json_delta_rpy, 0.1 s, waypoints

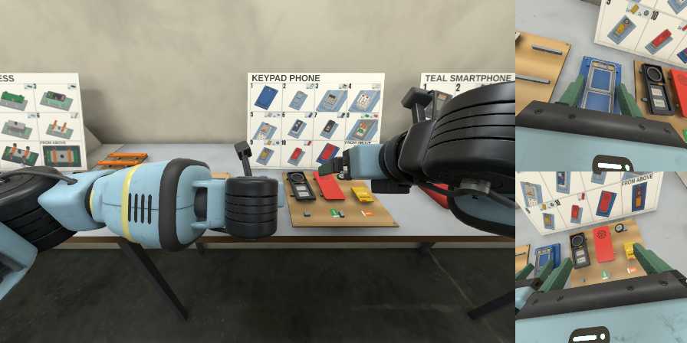R 551 -194 114, 75 0 -67, 0 -100 0, 110. L 594 5 30, 82 -1 -58, -1 -100 1, 59. Base. Head 0 35. Camera 263 0 316, 82 0 -58, 0 -100 0

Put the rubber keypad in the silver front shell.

{"right": {"position": {"x": 1.0, "y": -0.5, "z": -0.1}, "rotation": {"roll": -0.1, "pitch": 0.1, "yaw": -0.1}}, "left": {"position": {"x": -0.1, "y": 0.1, "z": 7.7}, "rotation": {"roll": 0.3, "pitch": 0.2, "yaw": 0.5}}, "base": {"forward": -0.1, "left": -0.2, "turn_left": 0.0}, "head": {"pan": -0.1, "tilt": 0.1}}
